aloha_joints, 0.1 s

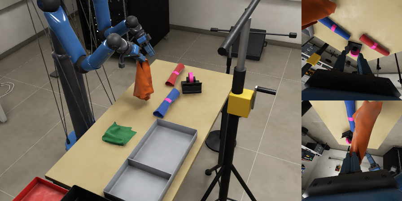R joints 5 19 116 45 -111 -76, 540 -108 349, 27 64 -72, -94 1 -34, 5. L joints -17 -7 132 -9 -92 39, 468 132 245, 56 -1 -83, -34 91 -24, 36. Torso joints 840. Base. Camera 1289 -1346 1165, -40 69 -60, 89 46 -6
[-0.303, -0.119, 2.296, -0.163, -1.602, 0.677, 0.39, 0.089, 0.325, 2.028, 0.792, -1.936, -1.326, 0.06, 0.840, 0.000, 0.000, 0.000]

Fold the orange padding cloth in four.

[-0.303, -0.119, 2.296, -0.162, -1.602, 0.677, 0.39, 0.089, 0.325, 2.028, 0.792, -1.936, -1.326, 0.00, 0.840, 0.000, 0.000, 0.000]
